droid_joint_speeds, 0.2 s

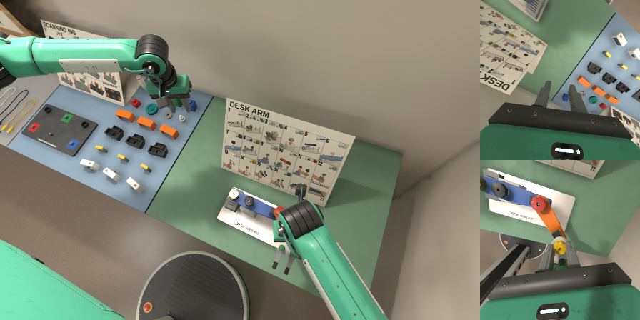R joints 30 65 -56 120 -121 82 25, 423 -335 203, 0 1 -100, 43 -90 -1, 23. L joints 84 29 -96 90 -95 81 -96, 624 115 321, 0 0 -100, -39 92 0, 37. Torso joints 869. Base. Camera 291 -330 968, 34 27 -90, 43 -90 -11

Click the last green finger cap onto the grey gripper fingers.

[0.01, 0.00, 0.00, -0.01, 0.01, 0.02, -0.01, 1.00, 0.00, 0.00, 0.00, 0.00, 0.00, 0.00, 0.00, 0.67, 0.000, 0.000, 0.000, 0.00]
